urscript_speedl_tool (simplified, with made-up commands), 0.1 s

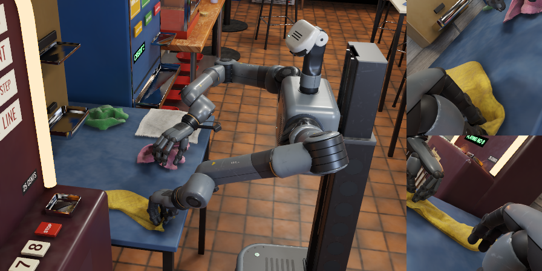R -84 870 1396, -29 90 -31, -62 -43 -66, 48, tips 17 14 123, 26 79 125, 6 79 124, -16 80 121. L -90 926 1166, -17 98 11, 76 21 -62, 0, tips 16 -35 124, 24 -49 124, 6 -49 125, -13 -47 121. Base. Camera 1705, 2 48 88, 100 -3 0

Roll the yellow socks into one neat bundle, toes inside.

right: speedl(in_tool([0.000, 0.000, 0.000, 0.00, 0.00, 0.00]), a=5)
right: rq_move(126)
right: set_thumb([0.000, 0.000, 0.000])
right: set_index([0.000, 0.000, 0.000])
right: set_middle([0.000, 0.000, 0.000])
right: set_ring([0.000, 0.000, 0.000])
left: speedl(in_tool([0.000, -0.003, -0.016, -0.07, 0.03, 0.00]), a=5)
left: rq_move(255)
left: set_thumb([0.000, 0.000, 0.000])
left: set_index([0.000, 0.000, 0.000])
left: set_middle([0.000, 0.000, 0.000])
left: set_ring([0.000, 0.000, 0.000])
set_base([0.000, 0.000, 0.00])
